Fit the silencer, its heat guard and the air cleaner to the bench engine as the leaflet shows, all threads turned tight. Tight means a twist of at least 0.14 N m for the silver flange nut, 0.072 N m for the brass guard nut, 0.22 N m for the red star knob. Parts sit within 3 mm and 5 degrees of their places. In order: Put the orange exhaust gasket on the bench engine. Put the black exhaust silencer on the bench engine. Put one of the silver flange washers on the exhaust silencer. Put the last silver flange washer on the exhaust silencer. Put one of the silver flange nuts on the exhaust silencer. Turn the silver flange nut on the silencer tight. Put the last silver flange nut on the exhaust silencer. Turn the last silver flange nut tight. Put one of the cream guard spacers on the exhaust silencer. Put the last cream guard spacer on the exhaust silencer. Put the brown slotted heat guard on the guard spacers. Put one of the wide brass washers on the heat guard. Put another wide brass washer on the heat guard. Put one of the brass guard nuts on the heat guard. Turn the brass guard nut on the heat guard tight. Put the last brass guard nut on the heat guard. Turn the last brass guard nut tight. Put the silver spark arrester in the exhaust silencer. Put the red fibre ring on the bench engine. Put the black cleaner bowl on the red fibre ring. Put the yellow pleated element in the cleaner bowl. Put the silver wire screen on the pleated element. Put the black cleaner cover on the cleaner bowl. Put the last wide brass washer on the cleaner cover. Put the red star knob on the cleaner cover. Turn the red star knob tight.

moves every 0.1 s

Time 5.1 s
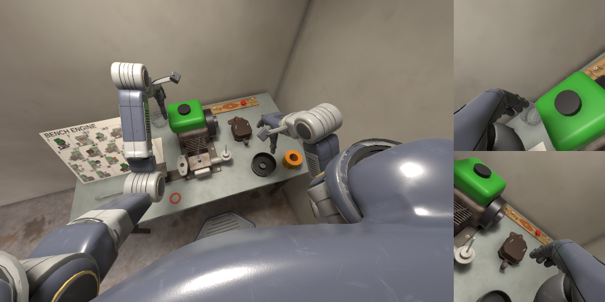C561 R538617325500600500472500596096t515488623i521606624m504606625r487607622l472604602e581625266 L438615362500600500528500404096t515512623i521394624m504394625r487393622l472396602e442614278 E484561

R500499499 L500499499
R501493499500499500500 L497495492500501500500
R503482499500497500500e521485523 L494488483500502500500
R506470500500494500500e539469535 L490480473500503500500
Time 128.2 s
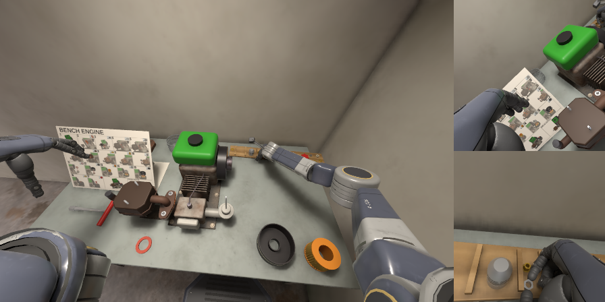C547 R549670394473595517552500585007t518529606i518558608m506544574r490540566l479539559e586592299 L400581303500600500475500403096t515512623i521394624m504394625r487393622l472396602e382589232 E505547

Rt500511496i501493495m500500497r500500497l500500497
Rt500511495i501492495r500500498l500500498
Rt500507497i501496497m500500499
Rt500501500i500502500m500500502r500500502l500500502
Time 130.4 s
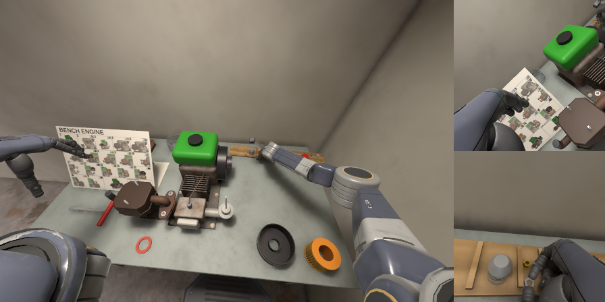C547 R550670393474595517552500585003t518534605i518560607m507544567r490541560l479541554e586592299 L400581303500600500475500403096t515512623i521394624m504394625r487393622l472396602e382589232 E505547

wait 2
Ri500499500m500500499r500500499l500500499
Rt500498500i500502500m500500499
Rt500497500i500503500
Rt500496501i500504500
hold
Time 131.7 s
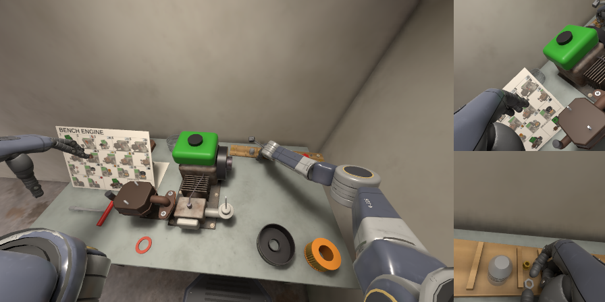C547 R550668393476596515552500585009t518530605i518564606m507544567r490541559l478541554e586591299 L400581303500600500475500403096t515512623i521394624m504394625r487393622l472396602e382589232 E505547

R499482499495500493500m500500502r500500502l500500502e494484509
R499485499494500492500t500499501m500500505r500500503e489484511
R499491499496499494500m500500506r500500503l500500503
R500497499r499500503
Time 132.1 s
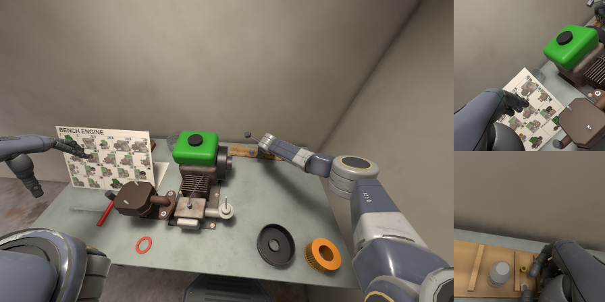C547 R549664393484598509552501585010t518529606i518565607m507543571r490541562l478541556e583586302 L400581303500600500475500403096t515512623i521394624m504394625r487393622l472396602e382589232 E505547

Rm500500503l500500502
Rr500500502
R501500499r500500502
R503505499501499500500
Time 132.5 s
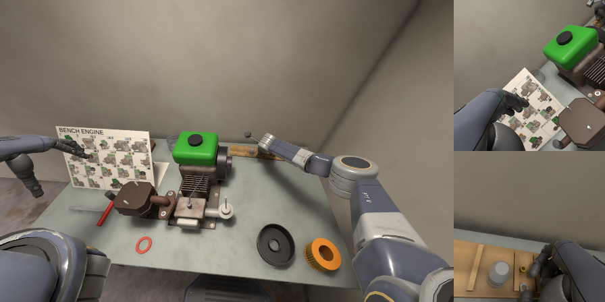C547 R550664393485598509552501586010t518529606i518565607m507543574r490541565l478541558e583586303 L400581303500600500475500403096t515512623i521394624m504394625r487393622l472396602e382589232 E505547

R504510499501497500500r500499501l501499501
R504512499501498500500r500499501
R503511499
R501509499l500499501
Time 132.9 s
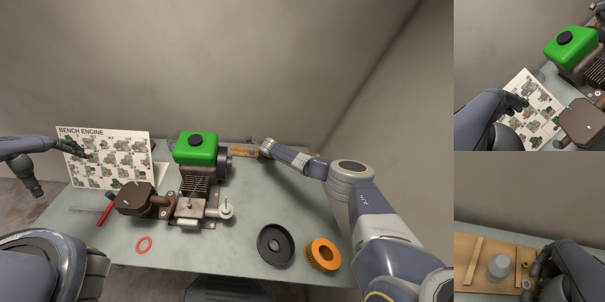C547 R551669393485598509550500587010t518529606i518565607m507543574r490540566l479540559e582589302 L400581303500600500475500403096t515512623i521394624m504394625r487393622l472396602e382589232 E505547

R500506499
R500503499
hold
Rt500500501i499501501
Rt500504501i500497501
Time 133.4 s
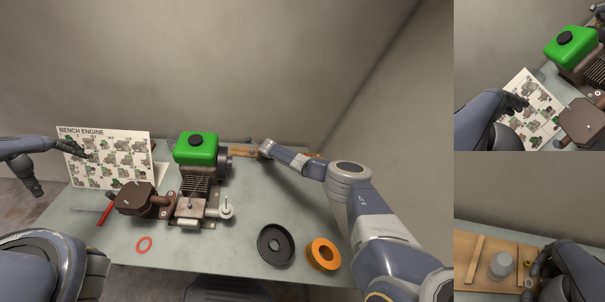C547 R551670393485598509550499587010t518529606i518564607m507543574r490540566l478539560e582590302 L400581303500600500475500403096t515512623i521394624m504394625r487393622l472396602e382589232 E505547

Ri500496501
Rt500504500i500495500
Rt500503500i501495500
Ri501495500
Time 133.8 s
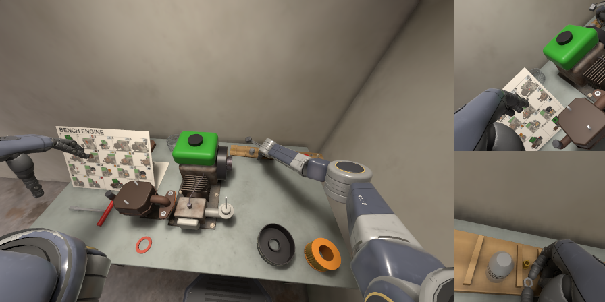C547 R551670393485598509550499587004t518533606i518560608m507543574r490540566l478539560e582590302 L400581303500600500475500403096t515512623i521394624m504394625r487393622l472396602e382589232 E505547

hold
Rt500499499i500499499r500500499
Rt500500499i500499499m500500497r500500497l501501498
Rt500501499
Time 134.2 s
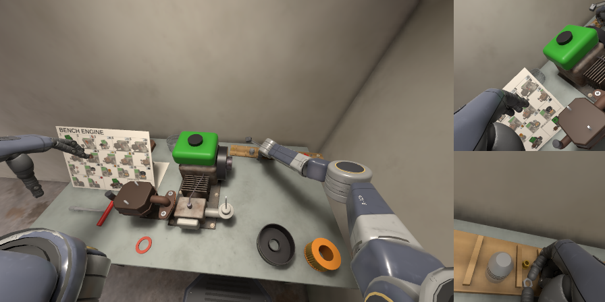C547 R551670393485598509550500587003t518533606i519558607m507543574r490540565l478539559e582590302 L400581303500600500475500403096t515512623i521394624m504394625r487393622l472396602e382589232 E505547

Rt500503499i500497499m500500497r500500497l501500497
Rm500500497r500500497l500500498
hold
Rt500502500m500500497r500501497l500500498
